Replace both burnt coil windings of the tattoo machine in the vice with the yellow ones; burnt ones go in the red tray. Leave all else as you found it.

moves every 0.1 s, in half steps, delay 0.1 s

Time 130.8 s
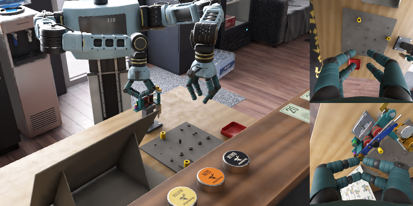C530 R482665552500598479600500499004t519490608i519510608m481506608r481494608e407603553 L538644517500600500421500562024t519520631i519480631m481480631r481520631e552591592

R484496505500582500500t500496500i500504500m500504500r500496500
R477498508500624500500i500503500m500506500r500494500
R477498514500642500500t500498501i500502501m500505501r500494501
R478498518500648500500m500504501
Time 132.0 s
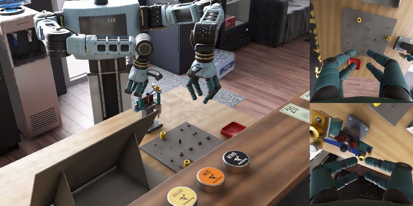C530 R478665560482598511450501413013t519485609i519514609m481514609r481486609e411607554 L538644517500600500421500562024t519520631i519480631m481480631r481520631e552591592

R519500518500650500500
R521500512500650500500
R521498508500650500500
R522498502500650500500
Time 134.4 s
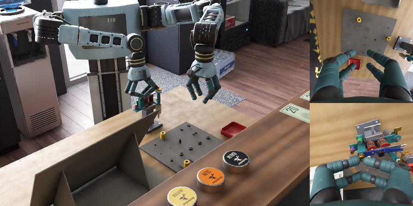C530 R485666553510598481588501547005t519490608i519511608m481507608r481494608e405595554 L538644517500600500421500562024t519520631i519480631m481480631r481520631e552591592

R511504513500406500500
R514504519500370500500
R512504523500354500500t500503498i500496498m500497498r500503498
R508504527500350498500
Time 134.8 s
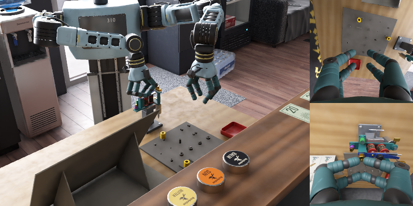C530 R487666555517598488557501582004t519490608i519511608m481506607r481494608e403598552 L538644516500600500421500562024t519520631i519480631m481480631r481520631e552591592

R504504528500348498500t500504498i500495497m500496497r500504497
R498504528500348498500
R494504528500348498500
R488504527500348498500
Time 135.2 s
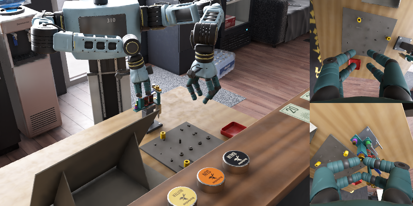C530 R488666559520598504477500597004t519490608i519511607m481506607r481494607e401603551 L538644516500600500421500562024t519520631i519480631m481480631r481520631e552591592

R484504525502346498500
R478504520502346498500
R477504516502348498500
R473504512502348498500
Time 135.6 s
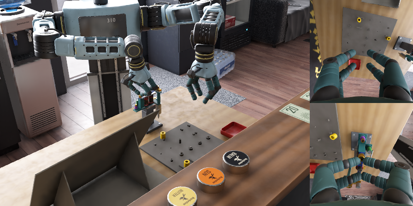C530 R485666562510598518412500548004t519490608i519511607m481506607r481494607e404607552 L538644517500600500421500562024t519520631i519480631m481480631r481520631e552591592

R471504506502348500500
R472504500502348500500
R472504496502348500500
R475504490502348500500
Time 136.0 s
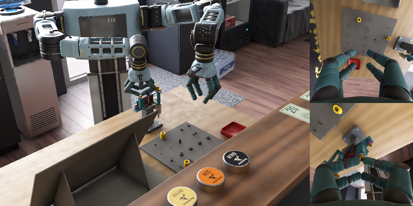C530 R482666563496598520402500478004t519490608i519511607m481506607r481494607e407608553 L538644517500600500421500562024t519520631i519480631m481480631r481520631e552591592

R479504486502348502500
R481504482502346502500
R486504479502346502500
R492504477502348502500
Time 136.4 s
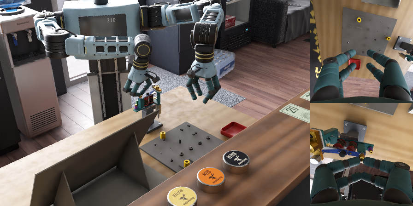C530 R478666560481598508460500408004t519491608i519511607m481506607r481494607e412606555 L538644517500600500421500562024t519520631i519480631m481480631r481520631e552591592

R498504476502348502500
R502504476500348502500
R508504479500348502500
R514504481500348502500
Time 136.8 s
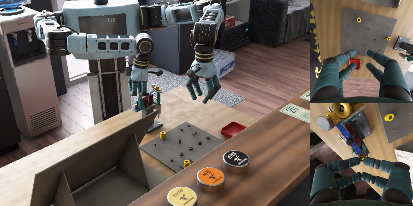C530 R478666556481598491541500409004t519491608i519511607m481506607r481494607e412604555 L538644517500600500421500562024t519520631i519480631m481480631r481520631e552591592

R518504483500348502500
R521506488500346502500
R521504494500354502500i500495498m500497498r500503498
R516500497500394500500t500501499i500498499m500499499r500501499
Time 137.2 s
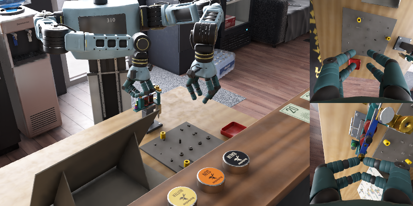C530 R481666553494598480595500470004t519490608i519511607m481506607r481494607e409603554 L538644517500600500421500562024t519520631i519480631m481480631r481520631e552591592

R508496501498446500500t500499500i500501500m500501500r500499500
R496496502498520500500t500497500i500504500m500503500r500497500
R486496505500582500500t500496500m500504500r500496500
R477496508500624500500i500502500m500504500r500496500
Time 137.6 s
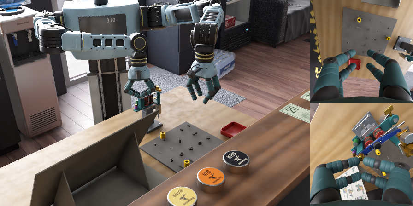C530 R483665552500598479600500499006t519489608i519511607m481507607r481493607e407602553 L538644516500600500421500562024t519520631i519480631m481480631r481520631e552591592

R477498514500642500500t500498501i500501501m500505501r500495501
R477498516500648500500m500504501r500496501
R480500520500650500500m500503501r500497501
R484500523500650500500m500502501r500498501
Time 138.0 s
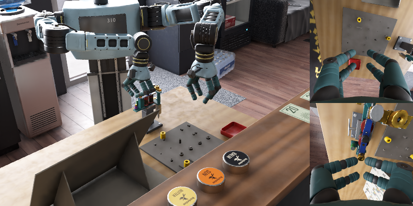C530 R479665554486598485574500433012t519486609i519514608m481512608r481488608e411603555 L538644517500600500421500562024t519520631i519480631m481480631r481520631e552591592

R490500525500650502500i500500501
R496498526500650502500
R500498528500650502500
R506498527500650500500
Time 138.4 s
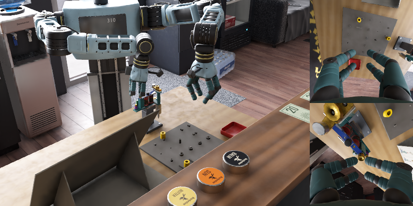C530 R477665558479598503490501401012t519486609i519514609m481514609r481486609e412606555 L538644516500600500421500562024t519520631i519480631m481480631r481520631e552591592

R510500523500650500500
R512500519500650500500
R517500516500650500500
R519498512500650500500
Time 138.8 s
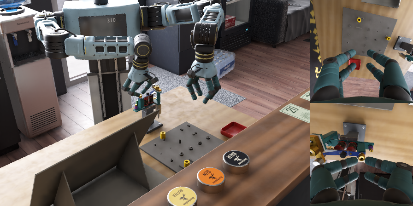C530 R480665562488598517419500441012t519486609i519514609m481514609r481486609e409607554 L538644516500600500421500562024t519520631i519480631m481480631r481520631e552591592

R521498508500650500500
R522498502500650500500
R522498498500650500500
R521498492500650498500
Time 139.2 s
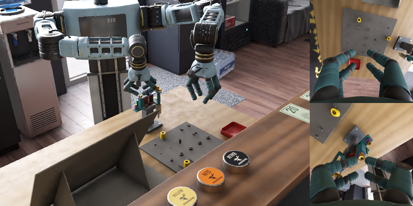C530 R484665563504598520402500520012t519486609i519514609m481514609r481486609e404607552 L538644516500600500421500562024t519520631i519480631m481480631r481520631e552591592

R517498487502650498500
R514500483502650498500
R510498481502650498500
R506498478500650500500
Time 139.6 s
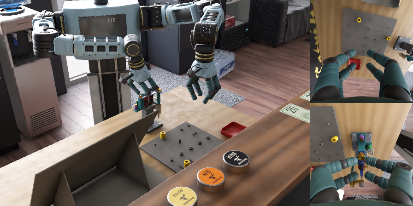C530 R487665561517598512441500580012t519486609i519514609m481514609r481486609e401604551 L538644516499600500421500562024t519520631i519480631m481480631r481520631e552591592

R500498478500650500500
R496498480500650500500
R490500479500650498500t500505500i500495500m500495500r500505500
R486504481500650498500
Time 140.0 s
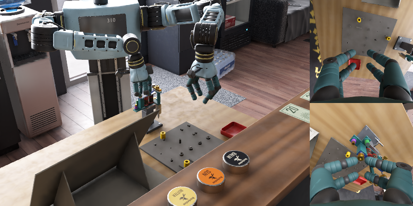C530 R488665556520598494530500595012t519486609i519514609m481514609r481486609e402598552 L538644517500600500421500562024t519520631i519480631m481480631r481520631e552591592

R481508482498642500500t500505500i500495500
R485508489500604500500t500499500i500495500m500495500r500505500
Rt500499500i500500499m500495500r500505500
R496508500500524500500r500505500
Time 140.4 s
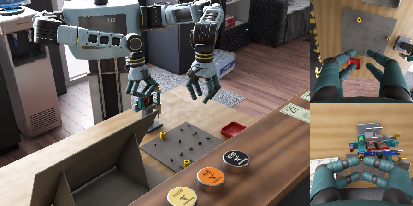C530 R486665553512598483582500557005t519490609i519511609m481509609r481491609e405595553 L538644517500600500421500562024t519520631i519480631m481480631r481520631e552591592

Rt500502500i500499499m500500499r500500499
Rt500503499i500496498m500498497r500502497
R498504502
R501504506498474500500
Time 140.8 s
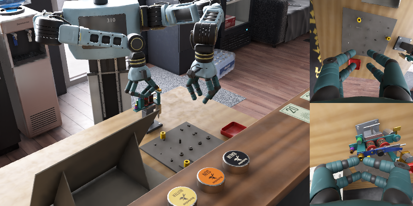C530 R485666553510598482588500547005t519489608i519511608m481507608r481493608e406595554 L538644517500600500421500562024t519520631i519480631m481480631r481520631e552591592

R505502510500430500500
R509502517500388500500
R510502521500362498500t500503499i500495498m500497498r500503498
R508502525500352498500
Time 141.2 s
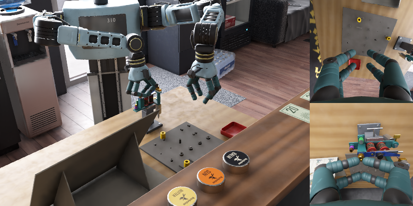C530 R486665554514598485571500570004t519489608i519510608m481507608r481494608e404596553 L538644517499600500421500562024t519520631i519480631m481480631r481520631e552591592

R504502526500348498500t500504498i500494497m500496497r500504497
R498504528500348498500
R494504528500348498500
R488504525500348498500
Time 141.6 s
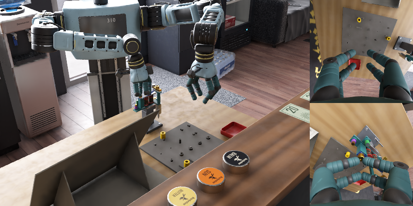C530 R488665558520598502487500599004t519489608i519510608m481506607r481494607e401602551 L538644517500600500421500562024t519520631i519480631m481480631r481520631e552591592

R484504525500348498500
R480504520502348498500
R476504518502348498500
R475504512502348498500
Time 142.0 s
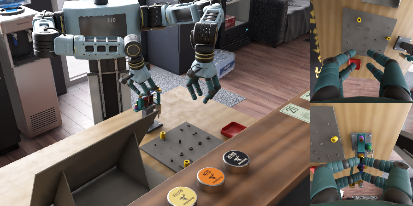C530 R486665562513598515425500566004t519489608i519510608m481506607r481494607e402605551 L538644517500600500421500562024t519520631i519480631m481480631r481520631e552591592

R473504508502346498500
R472504502502346500500
R472504498502346500500
R475504492502348500500
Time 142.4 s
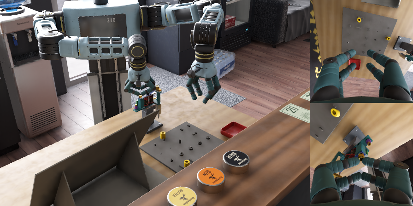C530 R481665563496598520403500478004t519489608i519510608m481506607r481494607e408608553 L538644517500600500421500562024t519520631i519480631m481480631r481520631e552591592

R477504488502348500500
R481504484502348502500
R485504483502348502500
R490504479502348502500
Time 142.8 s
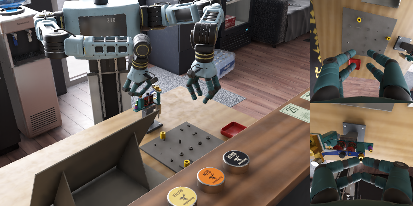C530 R478665560482598510451500413004t519490608i519510608m481506607r481494607e411606555 L538644517500600500421500562024t519520631i519480631m481480631r481520631e552591592

R494504479502346502500
R500504478500346502500
R504504478500346502500
R510504481500348502500
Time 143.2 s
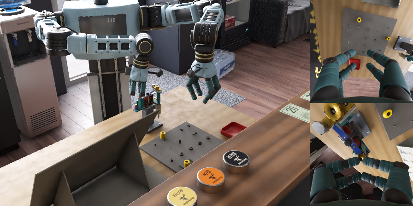C530 R478665556481598493532500405004t519490608i519510608m481506607r481494607e412604555 L538644517500600500421500562024t519520631i519480631m481480631r481520631e552591592

R513504485500348502500
R517504487500348502500
R519504494500346502500
R516502497498372502500
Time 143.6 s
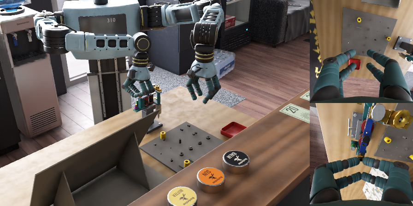C530 R480665553490598482587500450004t519490608i519510608m481506607r481494607e410603554 L538644517500600500421500562024t519520631i519480631m481480631r481520631e552591592

R510500499498416502500
R504496500
R500492502500484500500
R498492502
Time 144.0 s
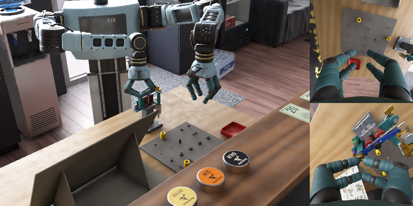C530 R483665552500598479600501505004t519490608i519510608m481506607r481494607e407602553 L538644517500600500421500562024t519520631i519480631m481480631r481520631e552591592

hold
Rt500502499i500496498m500499499r500501499
Rm500499500r500501500
hold
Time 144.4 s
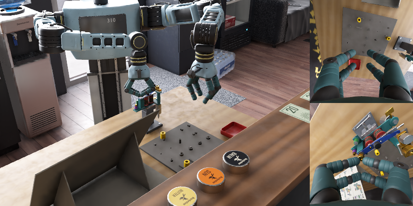C530 R483664552501598479600500506004t519490608i519510608m481506607r481494607e407602553 L538644517500600500421500562024t519520631i519480631m481480631r481520631e552591592

Ri500497498
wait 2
R498502502
R498504502r500501499
Rt500501500i500499500m500499500
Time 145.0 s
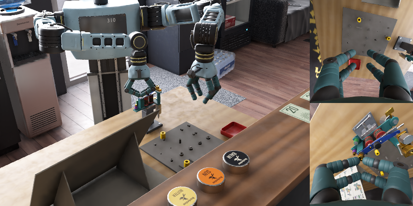C530 R483665552501598479600500506004t519490608i519510609m481507608r481493608e407602553 L538644517500600500421500562024t519520631i519480631m481480631r481520631e552591592

Rt500499500i500501500m500501500r500499500
Rt500496500i500503500m500504500r500497500
Rt500494500i500506500m500506500r500494500
Rt500494500i500507500m500509500r500491500
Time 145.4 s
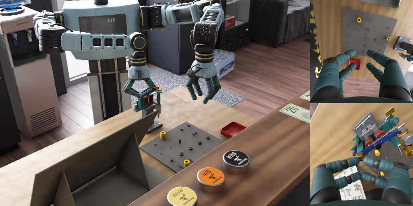C530 R483665552501598479600500506009t519487609i519512609m481510608r481491608e407602553 L538644516500600500421500562024t519520631i519480631m481480631r481520631e552591592

hold
hold
R498496502500502500500m500503501r500497501
R494478501500512500500
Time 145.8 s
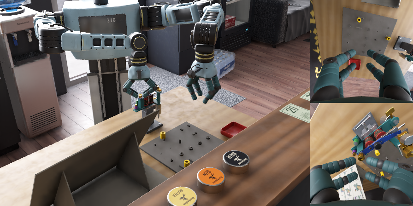C530 R483665552501598479600500506018t519483609i519517609m481516608r481484608e407602553 L538644516500600500421500562024t519520631i519480631m481480631r481520631e552591592

R488456501500524500500 L495498506
R458434500500538500500 L482498519500502500500e503492508
R426422499500548500500 L465498535498504500500
R394418497500556500500 L443496559498506502500
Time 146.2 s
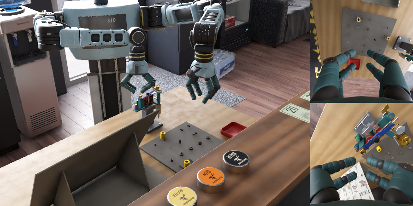C530 R478656552498598479599500489018t519483609i519517609m481517609r481483609e403598552 L537644518500600500422500562024t519520631i519480631m481480631r481520631e553590594

R374418495500560500500 L423496578496508504500
R363422488500562502500 L410496592496510504500
R357426481500562502500 L403498600498510504500
R356434469502562502500 L400498606497510506500
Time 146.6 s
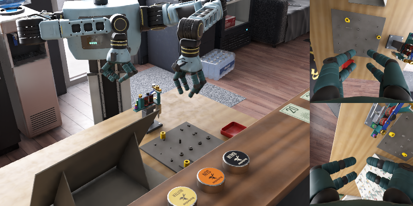C530 R458644550492598481590499457019t519483609i519517609m481517609r481483609e386592551 L524644531499600497425501566024t519520631i519480631m481480631r481520631e558590602

R355442457502562502500e380460521 L398500605497512506500e517498536
R356452445502564502500e383462530 L396500605497512506500e513494529
R357456439502564502500e389474534 L396500607497512506500
R359460435502564502500e398478539 L396500607499512506500
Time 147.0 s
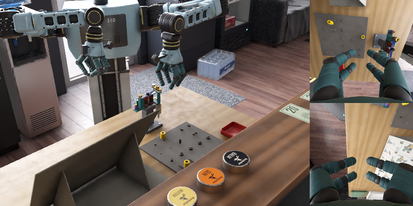C530 R435635542486598485570499429019t519483609i519517609m481517609r481483609e366587555 L507644548496600494429501570024t519520631i519480631m481480631r481520631e561590608

R365462436500562502500e410478544 L399506601499510506500
R385468444500554502500e428482540 L403528580500508504500
R408474456500542502500 L413552555500506504500
R440484473500526502500 L432564524
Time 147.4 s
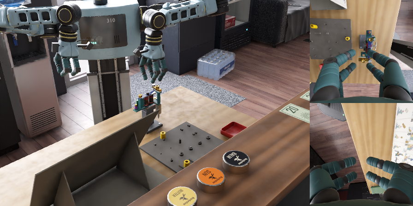C530 R416630533482598491545500411019t519483609i519517609m481517609r481483609e353584561 L492648561494600493433501574024t519520631i519480631m481480631r481520631e559588606

R469492485500514502500 L453562504
L474544498
hold
hold
